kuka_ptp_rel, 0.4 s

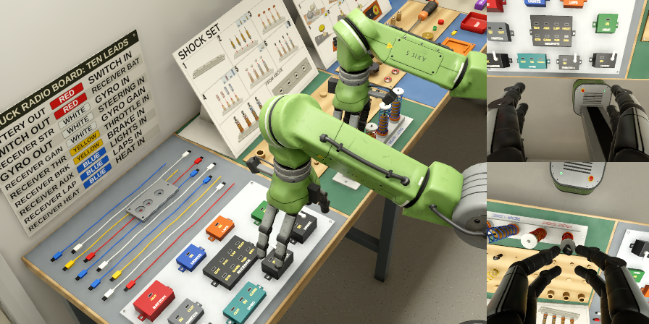R joints -22 16 31 63 124 142 47, 540 -11 112, 0 0 -100, -17 99 0, 21, tips 18 -18 147, 18 19 147, -18 18 146, -18 -18 147. L joints 16 -16 71 59 118 151 -169, 472 311 151, 0 0 -100, 0 -100 0, 126, tips 18 74 147, 18 -74 147, -18 -74 147, -18 74 147. Torso joints 812. Base. Camera 117 815 910, 49 -54 -69, -79 -61 -8

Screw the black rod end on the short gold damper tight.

R: PTP_REL {A1 -1.67, A2 -4.08, A3 8.12, A4 -5.44, A5 1.79, A6 -2.37, A7 -46.70}
